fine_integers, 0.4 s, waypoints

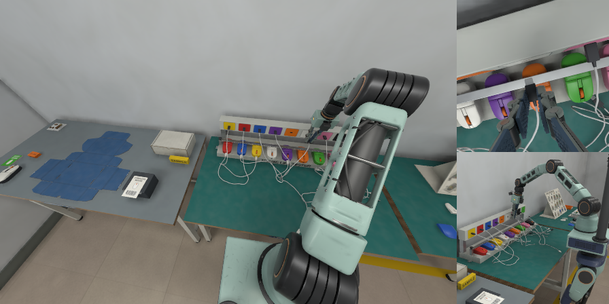R 655 -211 182, 16 1 -99, -1 -100 -1, 15. Base. Camera -2 146 770, 64 9 -76, 14 -99 0
65450,-21117,18158,-31179,199,-2578,1474,0,0,0

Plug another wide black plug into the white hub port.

65918,-21148,18164,-31199,181,-2695,767,-8,10,0
